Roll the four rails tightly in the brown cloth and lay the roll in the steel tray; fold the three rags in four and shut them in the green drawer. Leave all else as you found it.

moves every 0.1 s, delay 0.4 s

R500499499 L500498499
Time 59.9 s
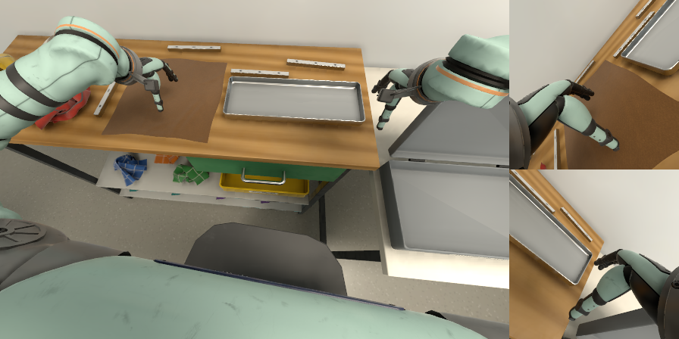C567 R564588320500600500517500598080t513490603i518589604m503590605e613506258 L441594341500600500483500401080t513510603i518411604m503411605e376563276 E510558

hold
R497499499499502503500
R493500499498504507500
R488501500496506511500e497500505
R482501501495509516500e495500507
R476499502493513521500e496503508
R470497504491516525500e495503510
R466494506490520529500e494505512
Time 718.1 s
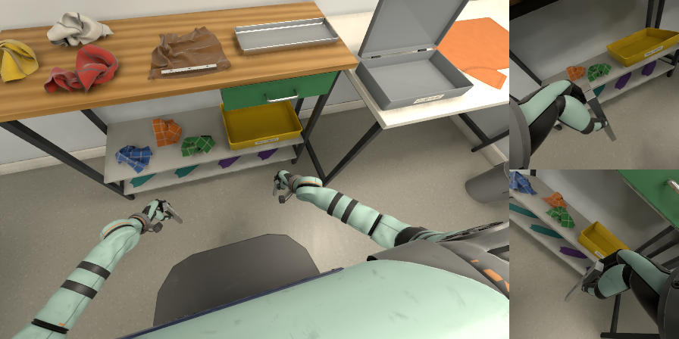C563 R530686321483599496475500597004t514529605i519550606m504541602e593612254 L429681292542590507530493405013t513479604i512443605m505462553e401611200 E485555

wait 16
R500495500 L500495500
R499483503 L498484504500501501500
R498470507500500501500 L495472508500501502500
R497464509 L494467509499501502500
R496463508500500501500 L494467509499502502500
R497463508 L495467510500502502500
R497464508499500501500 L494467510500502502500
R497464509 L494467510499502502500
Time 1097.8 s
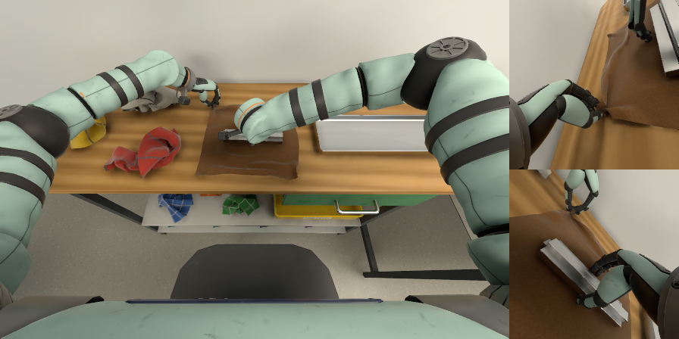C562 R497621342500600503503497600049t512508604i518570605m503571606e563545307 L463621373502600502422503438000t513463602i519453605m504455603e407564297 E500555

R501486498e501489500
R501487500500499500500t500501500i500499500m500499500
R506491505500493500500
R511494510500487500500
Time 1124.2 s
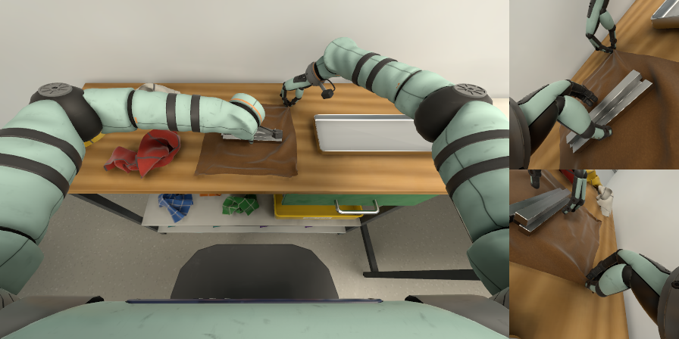C562 R528621374497600501406497533000t513536603i517547606m503544604e578560302 L497619342500600503495503400051t512493604i518429605m504429605e423560304 E500555

hold
hold
L500498499t500497500i500503500m500503500
Li500502500m500501500
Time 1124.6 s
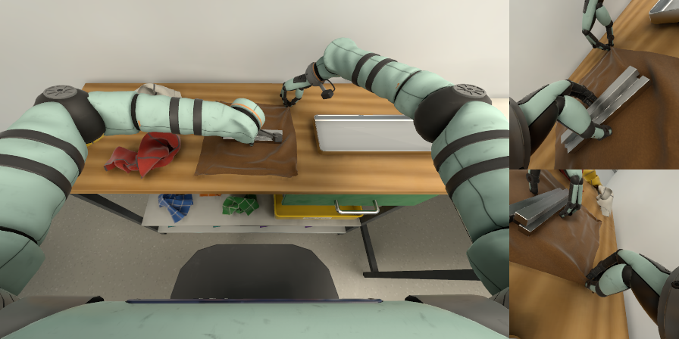C562 R528622374497600501406497533000t513536603i517547606m503544604e578560302 L497622342500600503495503400050t512492604i518430605m504429605e423561304 E500555

Lt501489499i500506499m500503499
Lt500499500i500501500m500501500
Lt501491499i500506499m500504499
Lt500502500i500501500m500502500
Lt500499500i500502500m500502500
Lt500502501i500499501m500504501
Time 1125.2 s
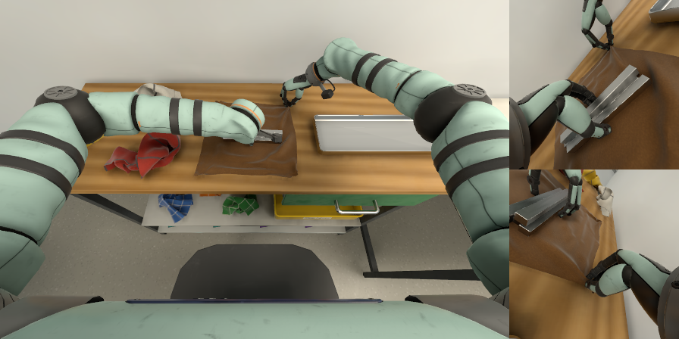C562 R528621374497600501406497533000t513536603i517547606m503544604e578560302 L497622342500600503495503400043t513488604i518432605m504431605e423561304 E500555

hold
Lt500500501i500501500m500499500
Lt500493499i500505499m500501499
Lt501484497i500510498m500504498
Lt502475494i499516497m500508498
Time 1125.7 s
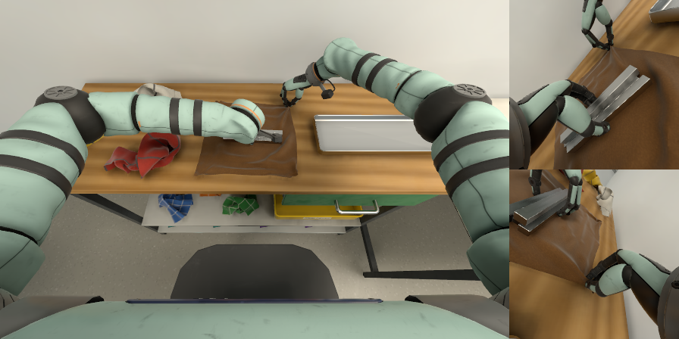C562 R528621374497600501406497533000t513536603i517547606m503544604e578560302 L497622342500600503495503400040t513487605i518434606m504435606e423561304 E500555

Lt502476493i499516496m500509498
Lt502476493i499517496m500509498
hold
hold
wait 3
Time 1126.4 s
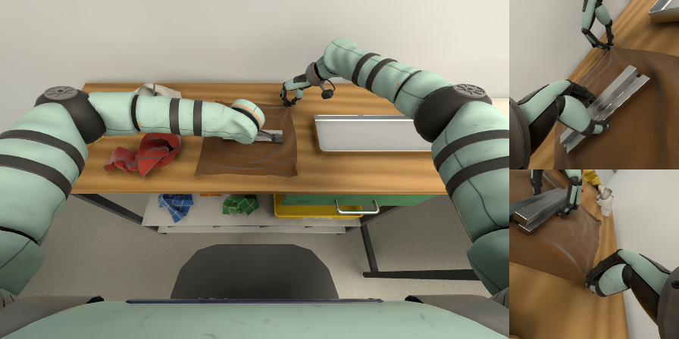C562 R528621374497600501406497533000t513536603i517547606m503544604e578560302 L497622342500600503495503400034t513483604i517437605m503436605e423561304 E500555

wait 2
L500497499
L500495499i500516496
L500494499
L500494499t501477493
L499494501t501478494i499515497m500508498
L499495503t501478494
L498497504t501478494i500514497m500507498
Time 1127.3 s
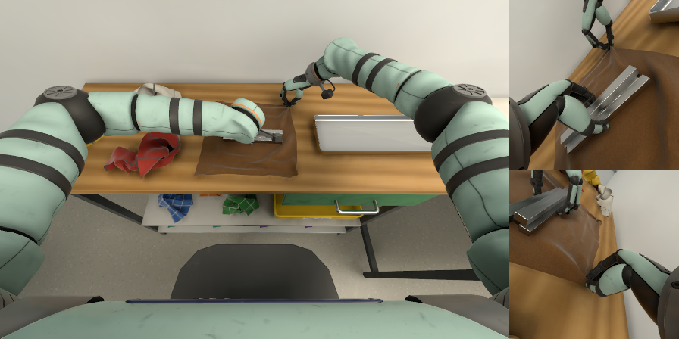C562 R528622374497600501406497533000t513536603i517547606m503544604e578560302 L497622341500600503495503400034t513483604i518437605m503436605e423561304 E500555

L498498504t501479494
L498500505t501480495i500512498m500506499
L498501505t501484496i500508498m500504499
L498502505t500490498i500504499m500502500
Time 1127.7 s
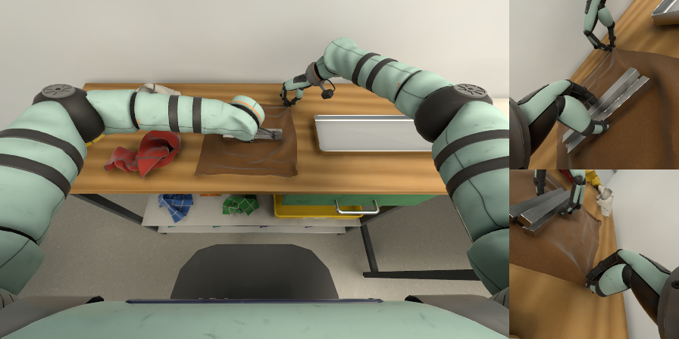C561 R528621374497600501406497533000t513536603i517547606m503544604e578560302 L496620343500600503495503400034t513484604i517438605m503437605e423561304 E500555

L498502505t500499500i500500501m500502501
L498502505
L498502504t500498500
L498501502t500495500m500503500
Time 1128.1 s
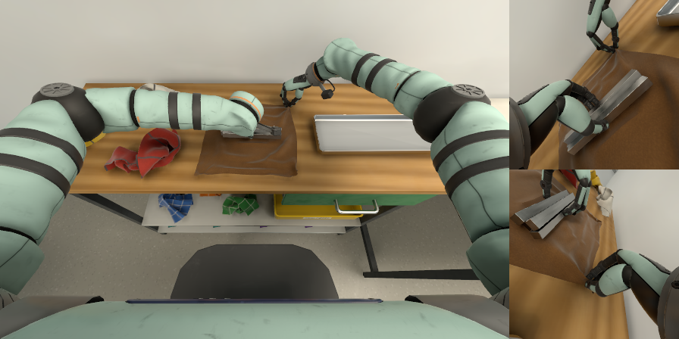C561 R528621374497600501406497533000t513536603i517547606m503544604e577560303 L496620346500600503495503400031t513483604i518440605m503438604e423560305 E500555

L499501500t500494500i499503499
L499501499t500493500
L499502499t500492499m500504499
Lt500491499i500504499
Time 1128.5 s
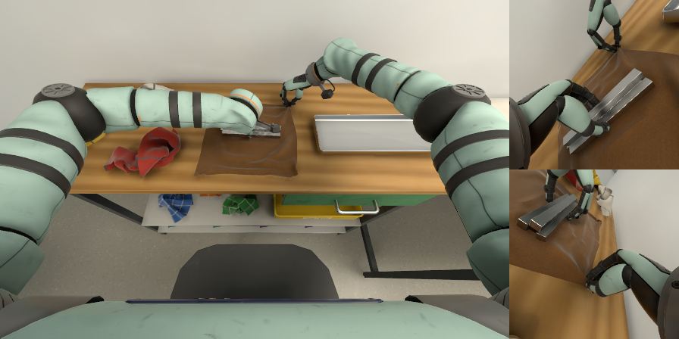C562 R528622374497600501406497533000t513536603i517547606m503544604e577560302 L496621347500600503495503400037t512487605i518437606m503437606e423560304 E500555

Lm501505499
Lt501490499i500505499m501506499
Lm501506498
Lt501493499i500502499m500503498
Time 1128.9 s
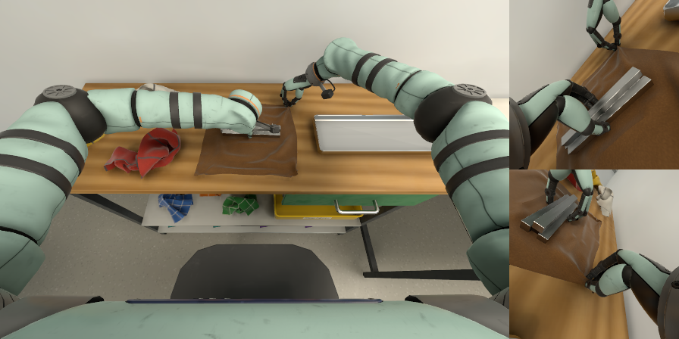C562 R528621374497600501406497533000t513536603i517547606m503544604e578560302 L496622348500600503495503400036t512486605i517437606m503437606e423561304 E500555

L500500498
hold
L500499498t500497499i499500500m500500499
L500498498t500496499i500501500m500502499
L500497499t500500499i500498500m500498499
L500496499t500499499i500501500m500501499
L500492499t500503500i500497500m500498500
L499488498t500502500i500499500m500499500
L499486498t500505500i500497500m500497500
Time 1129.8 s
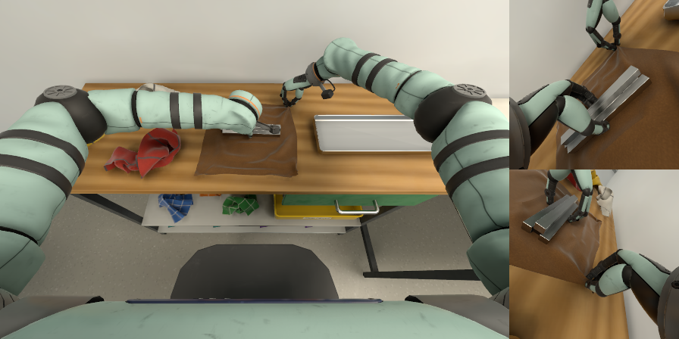C562 R528622374497600501406497533000t513536603i517547606m503544604e578560302 L496622348500600503495503400037t513484604i517434605m504435605e424561304 E500555

L500486499t500503500i500499500m500499500
L500486500t500504501i500498501m500498501
L499487500t500502501i500499500m500499501
L494490503500505500500
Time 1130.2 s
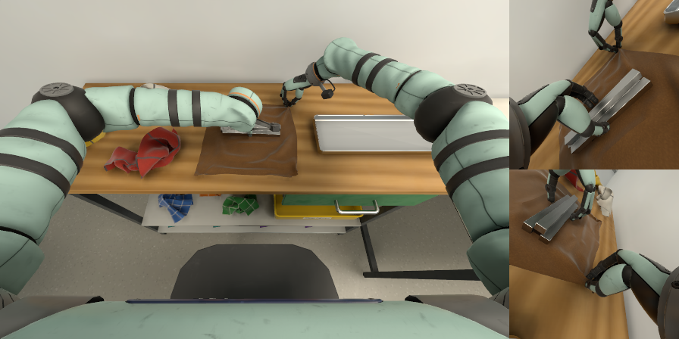C562 R528621374497600501406497533000t513536603i517547606m503544604e578560302 L495619347500600503495503400040t513486604i518433605m504433605e423560304 E500555

L488494508500510500500t500499500i500501500m500501500
L485496511500512500500t500496500i500502500
L484497511500513500500t500499500i500501500
L484497511500513500500t500495500i500503500m500502500
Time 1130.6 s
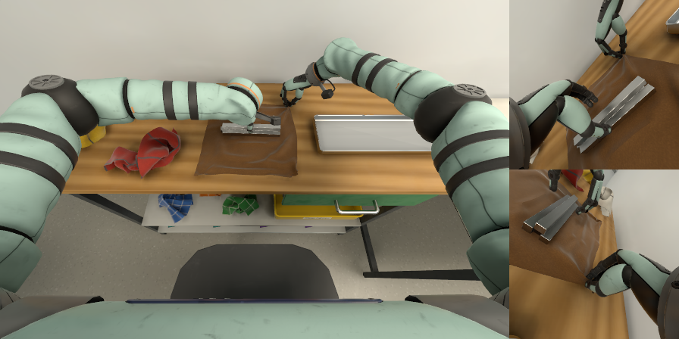C562 R528621374497600501406497533000t513536603i517547606m503544604e578560302 L495614348500600503495503400047t512490605i518430606m503431605e422557305 E500555

L485497511500513500500t500499500i500502500
L485497511499513500500t500497500i500502500
L485497511499513500500t500501500m500502500e489494497
Re496498502 L485497511500513500500
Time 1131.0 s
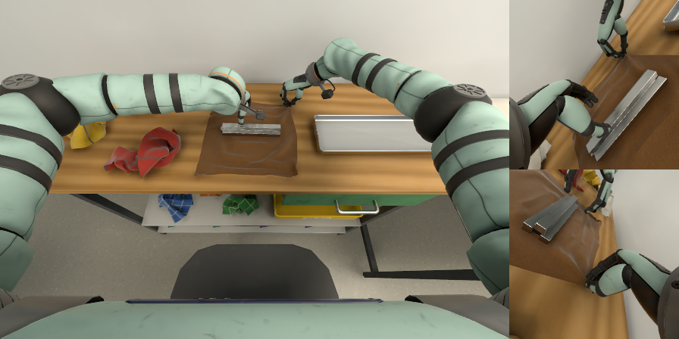C562 R528621374497600501406497533000t513536603i517547606m503544604e578560302 L489612353500600503475502403044t513488605i518432605m503432605e413555302 E500555

L485496511500513500500t500500499i500501500
L486498511500513499500t500496500i500502500
L487502510500515499500t500499500i500501500m500501500
L487504510500515500500t500495500i500503500m500502500
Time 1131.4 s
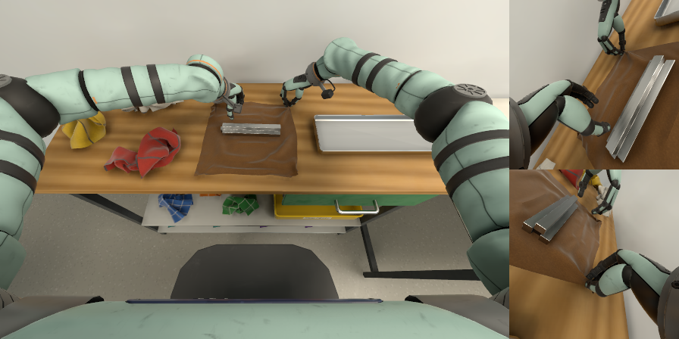C562 R528621374497600501406497533000t513536603i517547606m503544604e578560302 L483611358500600501459501409040t513486605i518434605m503433605e409553301 E500555

L487504511501515500500t500499500i500501500m500501500
L488504511501516500500t500497500i500502500m500501500
L487504511501516500500t500499500i500502500m500502500
L487504510500515500500t500497500i500503500
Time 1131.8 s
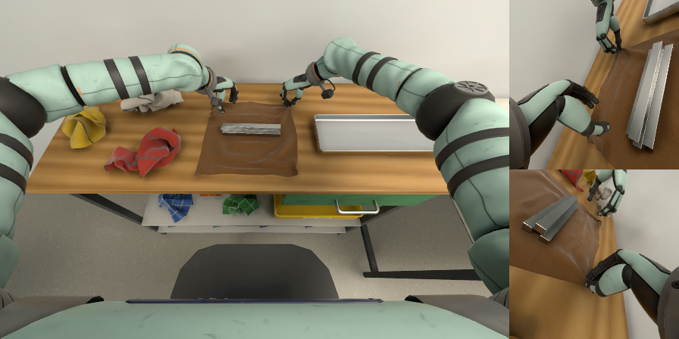C562 R528621374497600501406497533000t513536603i517547606m503544604e578559302 L477612363501600501440502420037t513485605i518435605m504435605e406553299 E500555

L488503510500515500500t500499500i500501500m500501500
L488504510501516500500t500498500i500502500m500501500
L488504510501515500500t500501500i500501500m500502500
L492502506501510500500
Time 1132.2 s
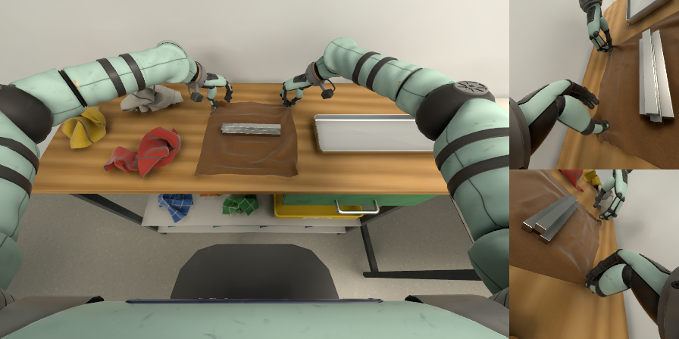C562 R528621374497600501406497533000t513536603i517547606m503544604e578559302 L472614368502600501423502436033t513483605i518437605m504436605e406557299 E500555

Lt500501500
hold
L500498498500500501500
hold
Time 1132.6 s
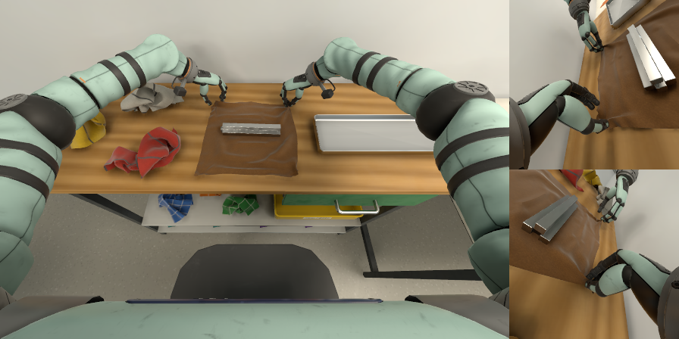C562 R528621374497600501406497533000t513536603i517547606m503544604e578559302 L466617374503600501410503457029t513481605i518440605m504439605e413563300 E500555

hold
L500502501500502500500
L499505502500504500500
L499506502500504500500
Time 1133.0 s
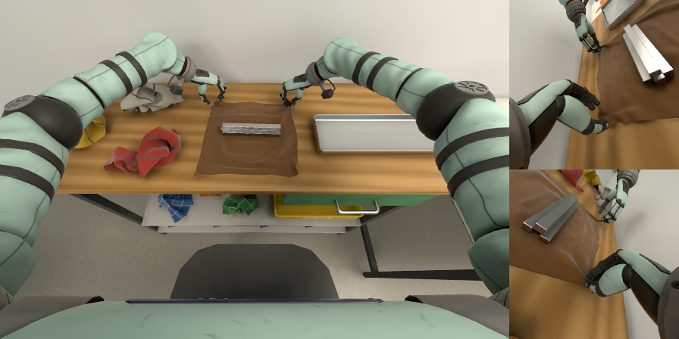C562 R528621374497600501406497533000t513536603i517547606m503544604e578559302 L466617374502600501409503458030t513482605i518440605m504439605e413563300 E500555

L499506502501504500500
L500506500
L500505499
L500504498
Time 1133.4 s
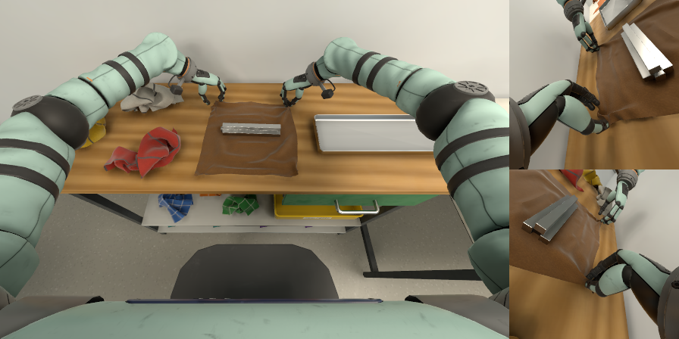C562 R528621374497600501406497533000t513536603i517547606m503544604e578559302 L465618375502600501408502461030t513482605i518440605m504440605e415563301 E500555

L500503498
L500501498500500500500
hold
hold
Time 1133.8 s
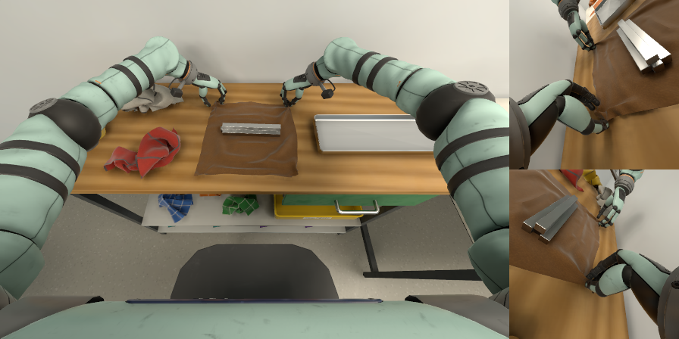C562 R528621374497600501406497533000t513536603i517547606m503544604e578559302 L465622376502600501406503465030t513482605i518440605m504440605e419566301 E500555

Lt500497500i500503500m500503500
Lt500496500m500501500
Lt501489498i500507499m500503499
Lt501483495i500510497m500505498
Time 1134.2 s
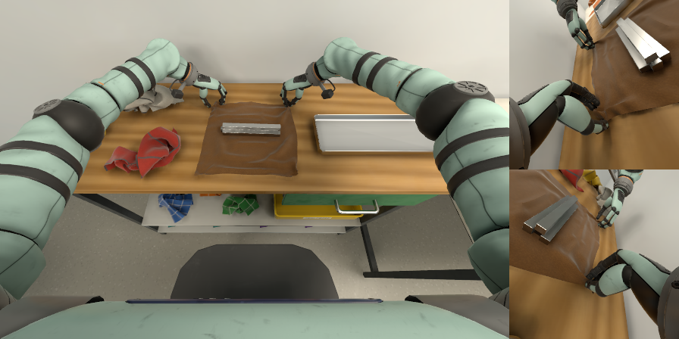C562 R528621374497600501406497533000t513536603i517547606m503544604e578559303 L465622376502600501406503465030t512482604i518440605m504440605e420566302 E500555

Lt502482495i500509497m500506498
Lt501488497i500507498
Lm500503500
Lt500497500i500504500m500502500
